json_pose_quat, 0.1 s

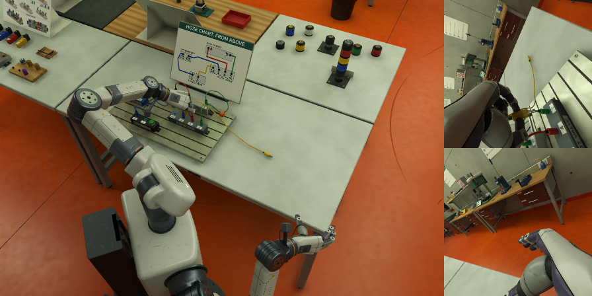R 520 -82 235, 58 72 -38, 76 -65 -6, 96, tips 15 -12 123, 21 106 124, 4 106 125, -13 107 122, -28 104 102. L 283 633 170, 42 30 -86, -71 69 -11, 2, tips 19 -34 106, 20 -57 109, 7 -45 63, -10 -43 56, -22 -42 51. Base. Camera 77 -557 1400, 18 60 -78, 94 -33 -4
{"right": {"position": [0.520, -0.082, 0.235], "rotation": [0.254, -0.761, -0.334, -0.494], "gripper": 0.096, "thumb": [0.015, -0.012, 0.123], "index": [0.021, 0.106, 0.124], "middle": [0.004, 0.106, 0.125], "ring": [-0.013, 0.107, 0.122], "little": [-0.028, 0.104, 0.102]}, "left": {"position": [0.283, 0.633, 0.170], "rotation": [0.261, -0.388, 0.882, 0.055], "gripper": 0.002, "thumb": [0.019, -0.034, 0.106], "index": [0.020, -0.057, 0.109], "middle": [0.007, -0.045, 0.063], "ring": [-0.010, -0.043, 0.056], "little": [-0.022, -0.042, 0.051]}, "base": [0.000, 0.000, 0.000]}

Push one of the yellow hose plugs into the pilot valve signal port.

{"right": {"rotation": [0.253, -0.762, -0.334, -0.495]}, "left": {"position": [0.253, 0.671, 0.180], "rotation": [0.326, -0.355, 0.872, 0.085], "gripper": 0.000, "thumb": [0.020, -0.043, 0.103], "index": [0.021, -0.047, 0.103], "middle": [0.007, -0.045, 0.062]}}
